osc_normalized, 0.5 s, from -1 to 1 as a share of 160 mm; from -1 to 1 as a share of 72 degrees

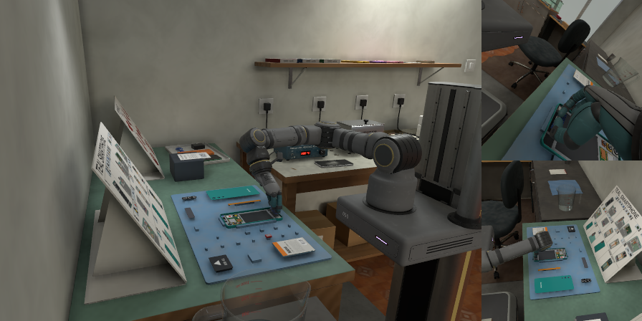R 402 -71 19, -14 1 -99, 7 100 0, 0, tips 15 30 91, 15 47 93, 6 38 52. Base. Camera 804 749 452, -32 -90 -30, -94 33 1

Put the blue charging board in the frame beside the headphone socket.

[0.001, 0.009, -0.048, 0.000, 0.000, 0.000, 1.00, 0.000, 0.000, 0.000, 0.000, 0.000, 0.000, 0.000, 0.000, 0.000, 0.000, 0.000, 0.000]
